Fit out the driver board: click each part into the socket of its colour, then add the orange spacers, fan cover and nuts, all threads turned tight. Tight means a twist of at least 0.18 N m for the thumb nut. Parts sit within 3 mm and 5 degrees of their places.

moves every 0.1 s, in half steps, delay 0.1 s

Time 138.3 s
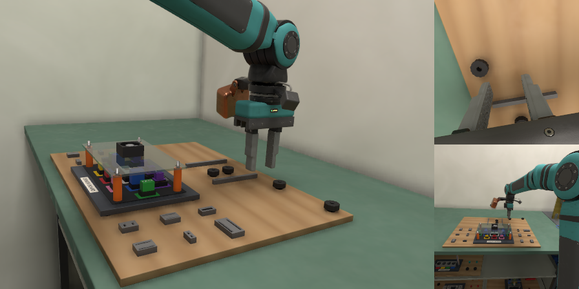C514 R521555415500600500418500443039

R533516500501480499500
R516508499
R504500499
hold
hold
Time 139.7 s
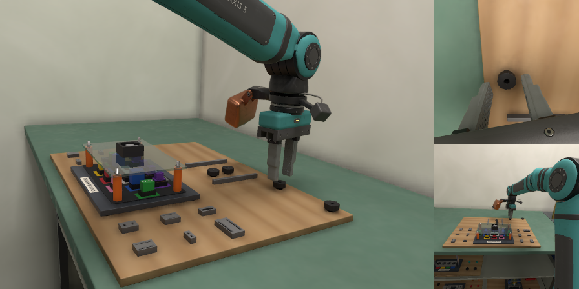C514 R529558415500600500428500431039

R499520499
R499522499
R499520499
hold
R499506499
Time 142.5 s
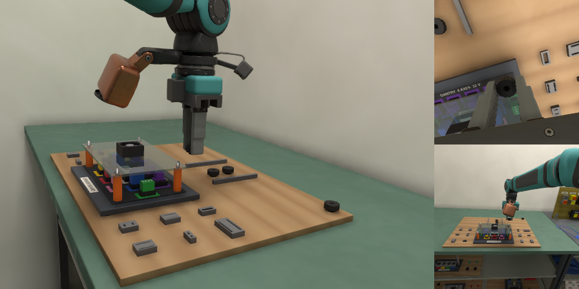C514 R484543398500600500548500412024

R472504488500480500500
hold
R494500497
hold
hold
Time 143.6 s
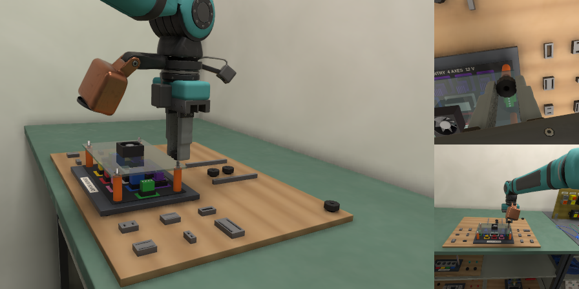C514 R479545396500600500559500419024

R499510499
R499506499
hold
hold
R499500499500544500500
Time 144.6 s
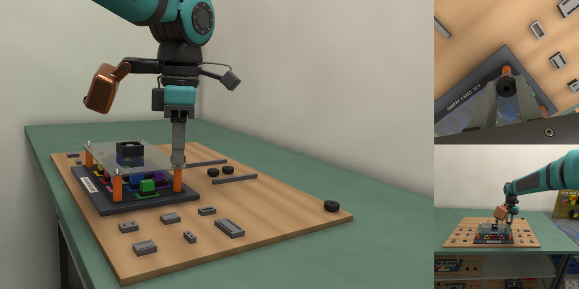C514 R479547396500600500499500400024

R499500499500642500500
R499500499500642500500
R499500499500640500500
R499500499500640500500
R499500499500642500500
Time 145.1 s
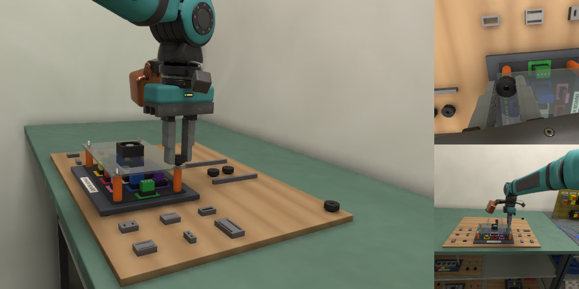C514 R479547396500600500417500445024

R499500499500642500500
R500500497500642500500
R500500497500640500500
R500500497500642500500
R500500497500642500500
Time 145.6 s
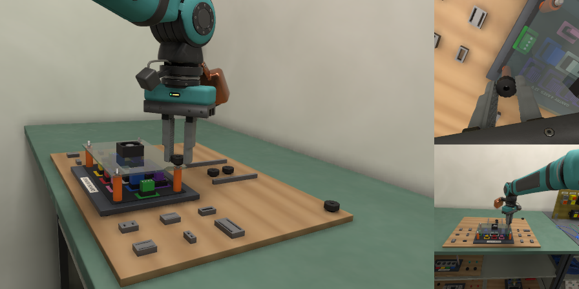C514 R479547396500600500407500538024

R499500499500642500500
R497500497500640500500
R497500497500640500500
R497498497500642500500
R497498497500642500500
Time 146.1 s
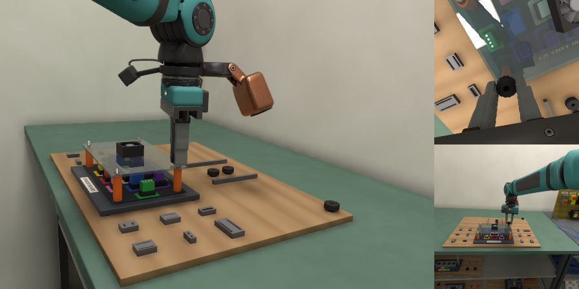C514 R480547396500600500479500598024

R497498497500642500500
R497498497500640500500
R497498497500640500500
R497498497500640500500
R497498497500640500500
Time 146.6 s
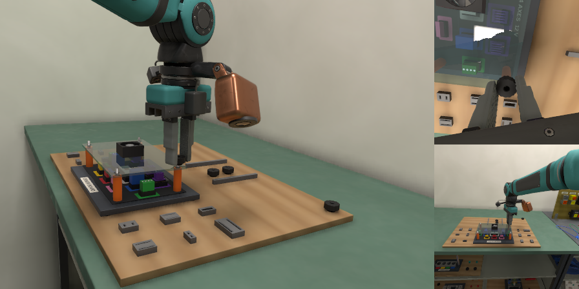C514 R480547396500600500570500572024

R497498497500640500500
R497498497500640500500
R497498497500640500500
R499498499500632500500
R499498499500596500500
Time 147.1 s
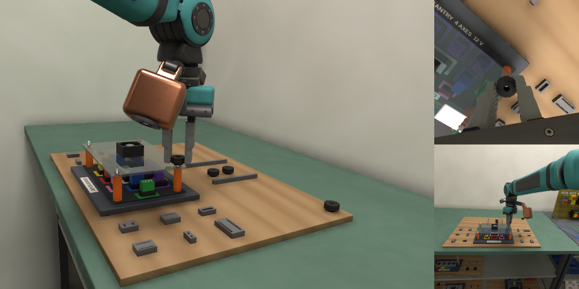C514 R479547396500600500598500482024

R499498499500554500500
hold
hold
hold
hold
R499498499500500500510
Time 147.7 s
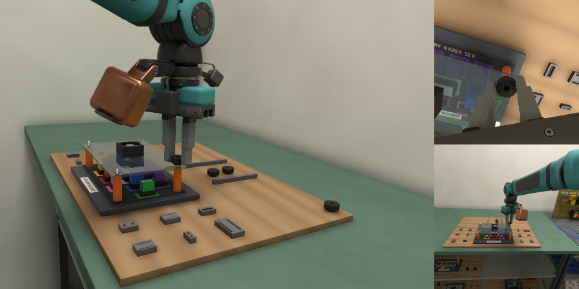C514 R479547396500600500588500452024

R499498499500500500509
hold
hold
R499498496500476500500
R499498499500432500500
R499498499500390500500
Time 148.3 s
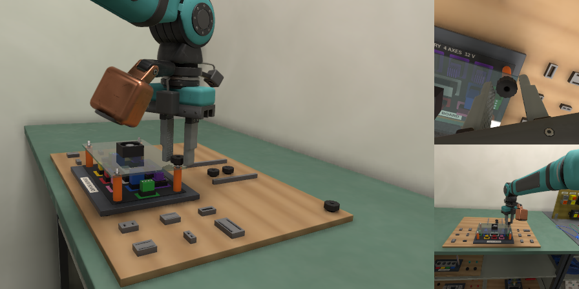C514 R479548396500600500588500453033

R499496499500364500500
R499496499500354500500
R499496499500352500500
R499498499501352499500
R499498499501352499500
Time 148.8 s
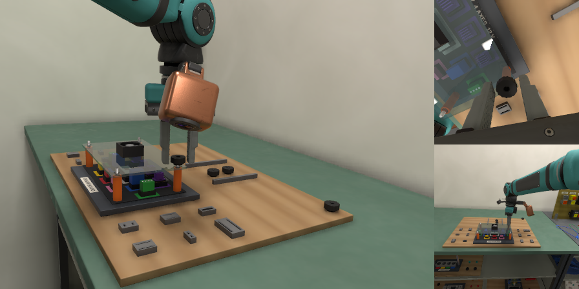C514 R479547396500600500593501537033

R499498496501352499500
R499496496500352500500
R497498497500352500500
R499498499500352500500
R499498499501352499500
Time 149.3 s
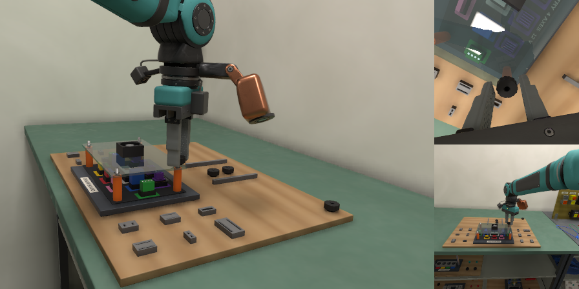C514 R479547396500600499516501599033

R499496499501352499500
R499496499501352499500
R499496499500352500500
R500498497500352500500
R500498497500352500500
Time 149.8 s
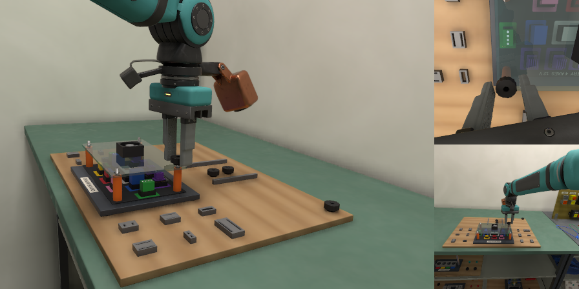C514 R479547396500600500424501565033

R499498496501352501500
R497498497501352501500
R499498499500352500500
R499498499500352500500
R499496499500378500500
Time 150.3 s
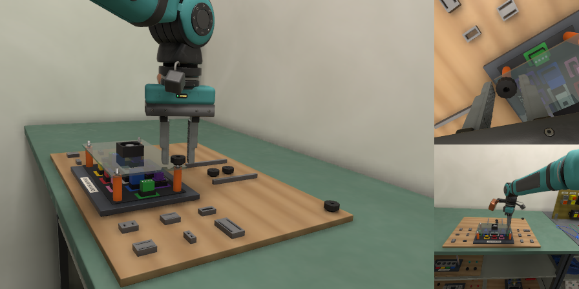C514 R479548396500600500405500468033

R499496499499422501500
R499496499499464501500
R499498499
R499498499500498500481
hold
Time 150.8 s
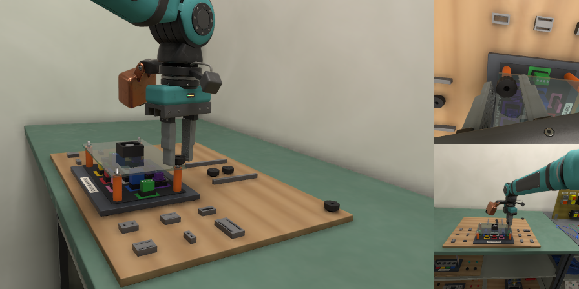C514 R479547396500600500436500423033

hold
hold
R500498497500524500500
R500498497500568500500
R500498497501612499500
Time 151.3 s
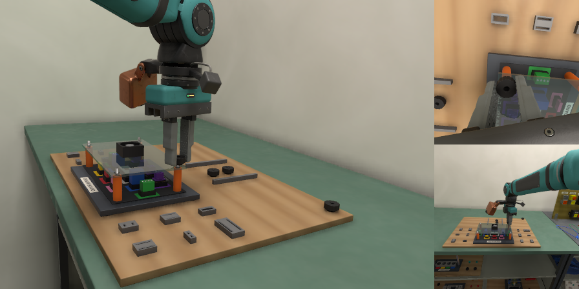C514 R479548396500600500432500426025

R500498497501638499500
R499496499501646499500
R499496499501648499500
R499496499501648499500
R497496497501648499500
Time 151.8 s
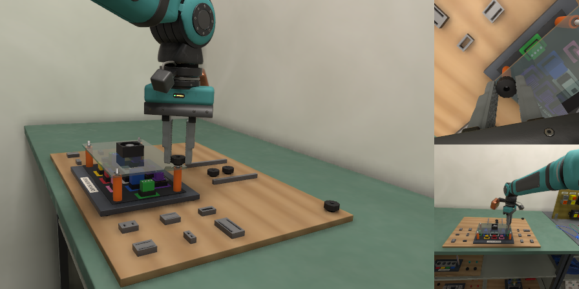C514 R479548396500600500401500511025

R497496497500648500500
R499496496500648500500
R499496496500648500500
R497496497500648500500
R497496497499646499500
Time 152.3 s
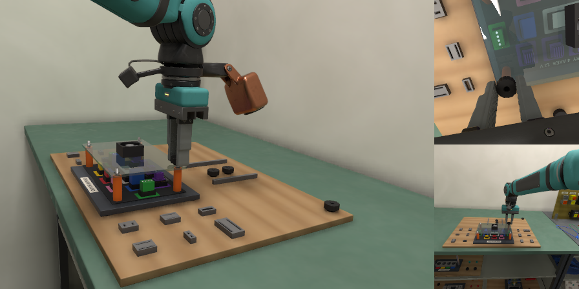C514 R479548396500600500458500591025

R497496497499646499500
R499496499500648500500
R499496499500648500500
R499496499500648500500
R499496499500648500500
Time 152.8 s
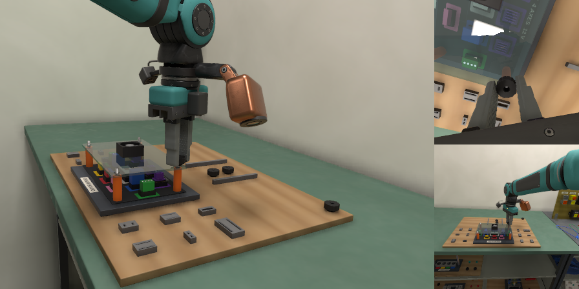C514 R479548396500600500556500583025

R499496499500648500500
R499496499500648500500
R499496499500648500500
R499496499500648500500
R499496499500624500500
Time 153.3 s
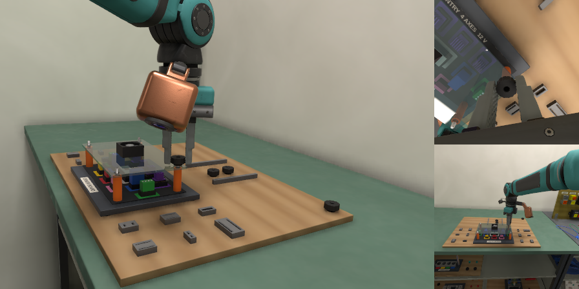C514 R479548396500600500600500495025

R499496499500580500500
hold
hold
hold
hold
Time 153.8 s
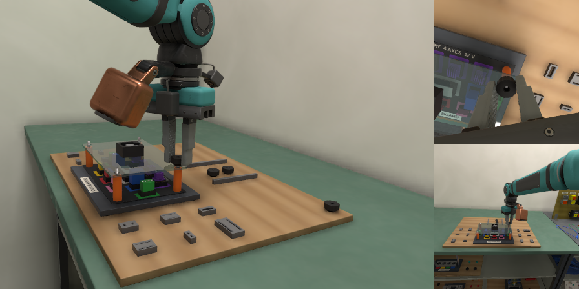C514 R479548396500600500587500451025

R499496499500500500510
R499496499500500500509
hold
hold
R499498496500492500500
R499498496500454500500
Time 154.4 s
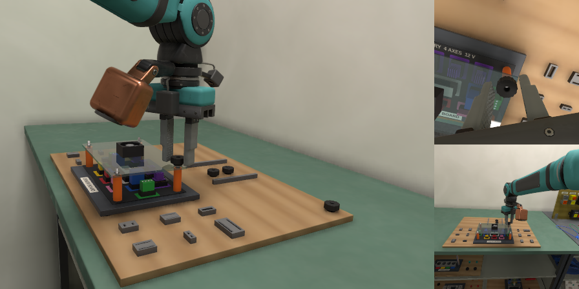C514 R479548396500600500587500451034

R500496497500410500500
R499496499500374500500
R499496499500358500500
R499498499500352500500
R499498499500352500500
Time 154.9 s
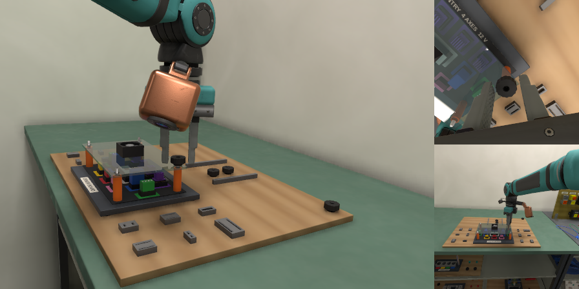C514 R479547396500600500599500517034

R499498499500352500500
R497498497501352499500
R497496497501352499500
R497496497501352499500
R499496499500352500500
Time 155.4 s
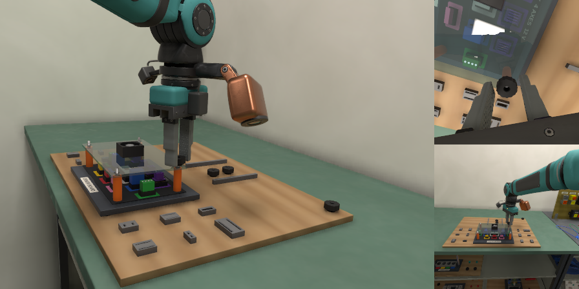C514 R479547396500600500536500593034

R499498499500352500500
R499498499500352500500
R500498497501352499500
R500498497501352499500
R500498497503352500500
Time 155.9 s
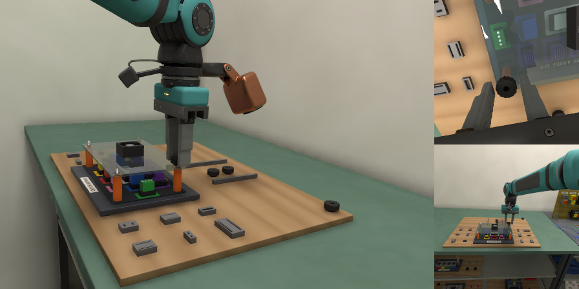C514 R479548396500600499439501579034

R499498499501352501500
R497496497500352500500
R497496497500352500500
R497496497500352500500
R499498499500354500500
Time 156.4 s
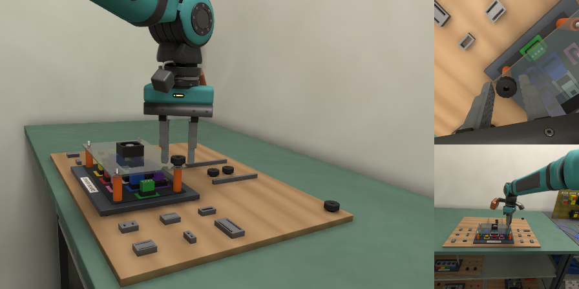C514 R479547396500600500401500488034

R499498499500360500500
R499498499500398500500
hold
hold
R500498497499496501480
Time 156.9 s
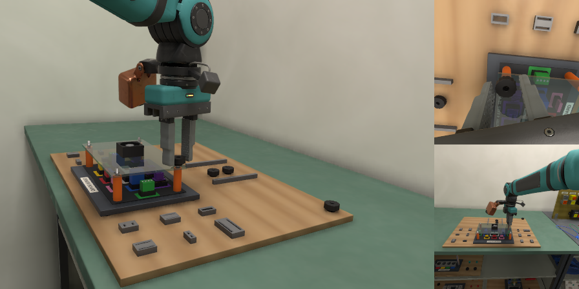C514 R479547396501600500436501423034

hold
hold
hold
R499498499500508500500
R499498499500546500500
R499498499500590500500
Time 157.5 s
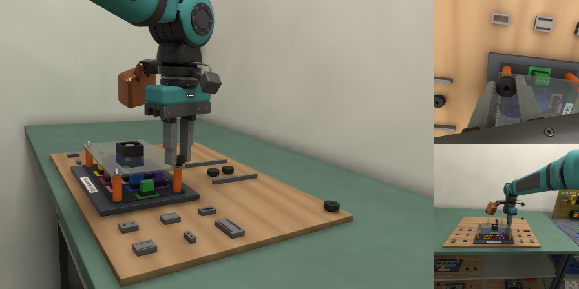C514 R479547396500600500435500424024

R499498499500626500500
R500498497500642500500
R500498497501646501500
R500498497501648501500
R499498499500648500500
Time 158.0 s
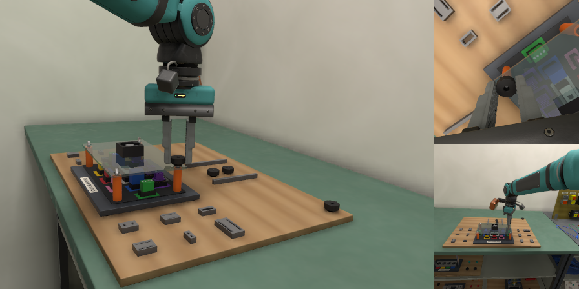C514 R479548396500600500400500500024

R499498499500648500500
R499496499500648500500
R499496499501648499500
R499496499501648499500
R499496499501648499500
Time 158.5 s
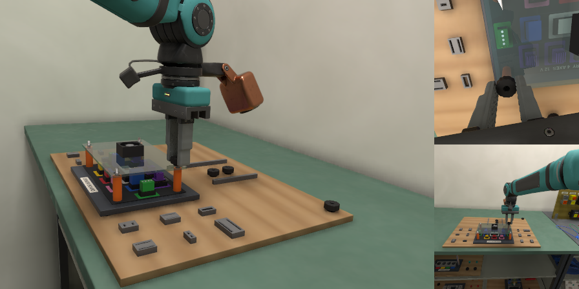C514 R479548396500600499449500586024

R499496499501648499500
R499496499501648499500
R499496499501648499500
R499496499501648499500
R499496499501648499500
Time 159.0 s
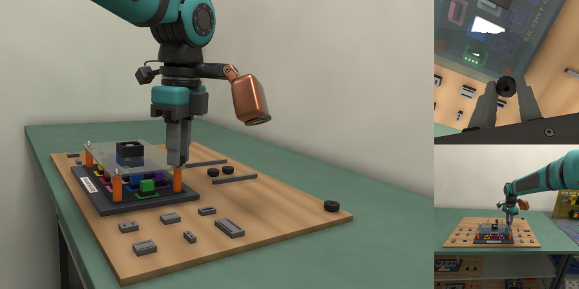C514 R479548396500600500547501588024

R499496499501648499500
R499496499501648499500
R499496499501648499500
R499496499499648499500
R499496499499640499500
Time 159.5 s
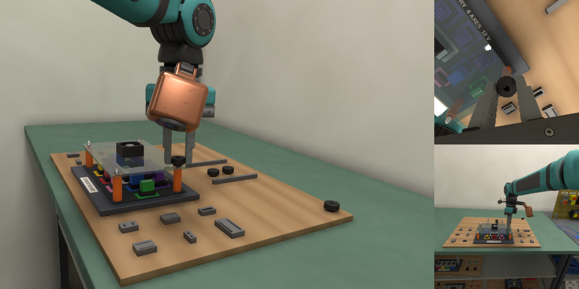C514 R479548396499600500600501505024

R499496499499602499500
hold
hold
hold
hold
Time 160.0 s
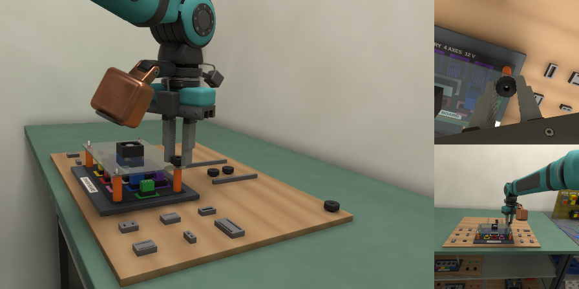C514 R479548396499600500588501452024

hold
R499496499499500499510
R499496499499500499509
hold
hold
R500498497500476500500
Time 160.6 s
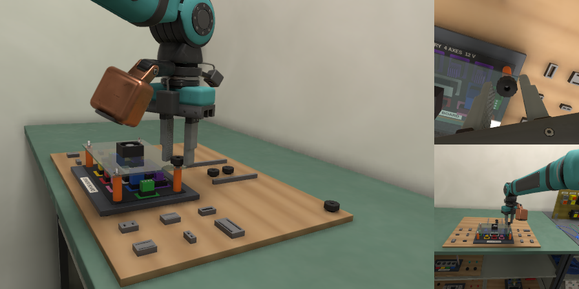C514 R479547396500600500588500452033

R500498497500432500500
R500498497500390500500
R499496499500364500500
R499496499500354500500
R499496499500352500500
